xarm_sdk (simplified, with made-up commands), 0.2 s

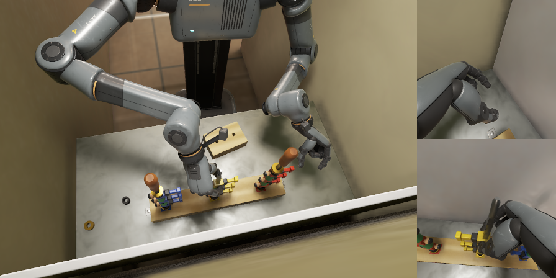R 595 -44 240, -9 46 -89, 97 -17 -19, 10, tips 16 27 123, 25 63 125, 6 45 64, -14 42 57. L 543 279 167, 66 -16 -73, -9 -99 14, 29, tips 17 -15 123, 26 -78 125, 6 -43 75, -13 -40 66. Camera 770 -117 949, -40 8 -91, 10 99 4
right.set_servo_cartesian([595.3, -44.2, 239.8, -167.9, -25.2, 74.7])
right.set_gripper_position(91)
right.move_thumb(16.1, 27.1, 123.2)
right.move_index(24.9, 62.7, 125.0)
right.move_middle(5.6, 45.0, 63.8)
right.move_ring(-13.5, 42.4, 56.8)
left.set_servo_cartesian([542.9, 278.7, 167.0, 169.2, -41.6, 2.3])
left.set_gripper_position(261)
left.move_thumb(16.8, -14.6, 123.5)
left.move_index(26.3, -77.8, 124.9)
left.move_middle(5.6, -43.4, 74.5)
left.move_ring(-13.1, -40.4, 66.3)

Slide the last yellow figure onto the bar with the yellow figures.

right.set_servo_cartesian([591.7, -61.0, 251.0, -168.0, -25.1, 73.2])
right.set_gripper_position(233)
right.move_thumb(16.1, 14.3, 123.2)
right.move_index(25.9, 77.0, 125.0)
right.move_middle(5.6, 43.4, 69.9)
right.move_ring(-13.5, 40.8, 62.4)
left.set_servo_cartesian([542.8, 278.6, 167.2, 169.2, -41.5, 2.2])
left.move_thumb(16.9, -14.7, 123.5)
left.move_index(26.3, -77.6, 124.9)
left.move_middle(5.6, -43.7, 74.3)
left.move_ring(-13.2, -40.3, 66.3)
